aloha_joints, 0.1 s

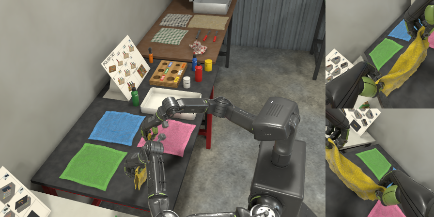R joints 85 32 -63 85 -117 81 -149, 606 -131 155, 0 0 -100, 96 30 0, 0, tips 18 45 122, 22 60 126, 4 58 125, -13 52 122, -28 54 110. L joints 93 27 -76 90 62 -83 54, 579 74 156, 0 0 -100, -99 12 0, 1, tips 17 -44 122, 21 -62 126, 3 -59 125, -13 -54 122, -28 -56 109. Torso joints 340. Base. Camera 87 857 1206, 32 -72 -61, -93 -36 -6
[1.617, 0.477, -1.328, 1.578, 1.083, -1.454, 0.947, 0.01, 0.017, -0.044, 0.122, 0.021, -0.062, 0.126, 0.003, -0.059, 0.125, -0.013, -0.054, 0.122, -0.028, -0.056, 0.109, 1.475, 0.554, -1.106, 1.477, -2.040, 1.417, -2.608, 0.00, 0.018, 0.045, 0.122, 0.022, 0.060, 0.126, 0.004, 0.058, 0.125, -0.013, 0.052, 0.122, -0.028, 0.054, 0.110, 0.340, 0.000, 0.000, 0.000]

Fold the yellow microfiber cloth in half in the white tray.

[1.610, 0.522, -1.319, 1.616, 1.091, -1.459, 0.937, 0.00, 0.019, -0.070, 0.108, 0.020, -0.040, 0.118, 0.004, -0.052, 0.121, -0.013, -0.055, 0.122, -0.028, -0.056, 0.109, 1.478, 0.533, -1.115, 1.495, -2.052, 1.428, -2.570, 0.00, 0.020, 0.071, 0.108, 0.019, 0.039, 0.118, 0.004, 0.049, 0.121, -0.013, 0.052, 0.122, -0.028, 0.055, 0.110, 0.340, 0.004, -0.012, 0.000]
